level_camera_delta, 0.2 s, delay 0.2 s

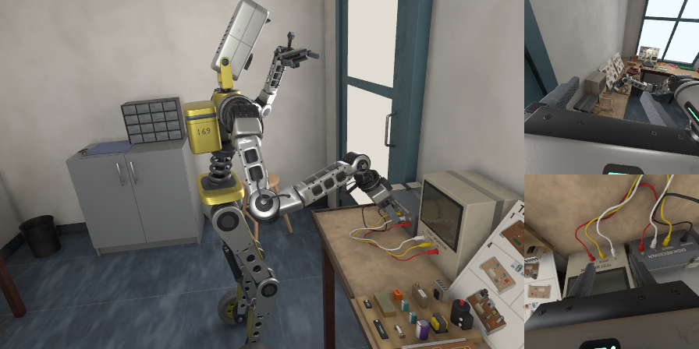R 349 517 889, 52 85 5, -8 0 100, 60. L 166 79 1422, 36 12 -92, -93 16 -34, 110. Base. Camera 666, -3 37 93, 100 9 0

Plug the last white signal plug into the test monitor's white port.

R498499499500500500500 L500500500 B500500500
